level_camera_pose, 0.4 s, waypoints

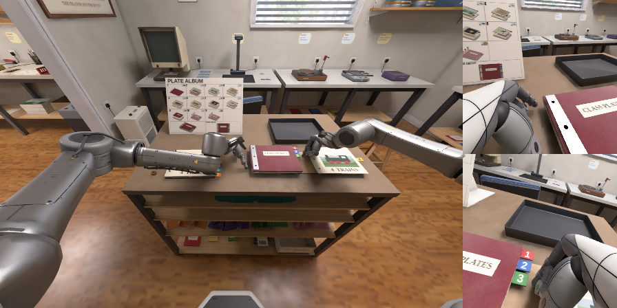R 343 492 535, -34 94 0, 18 6 98, 0, tips 22 48 87, 19 50 134, 7 47 80, -11 44 72. L 66 490 528, 57 82 1, 3 0 -100, 74, tips 9 11 133, 16 -112 134, 6 -47 80, -11 -43 71. Base. Head 0 42. Camera 517, 0 67 74, 100 0 0
R586623384466594500518506598000t500500500i500500500m500500500r500500500 L516622382557582501503500400074t500500500i500500500m500500500r500500500 B500500500 E500500

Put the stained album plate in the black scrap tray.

R577612383471596501523506597000t500500501i500500501m499500499 L507612381551586502503500400075m500500499r500500499 E501500
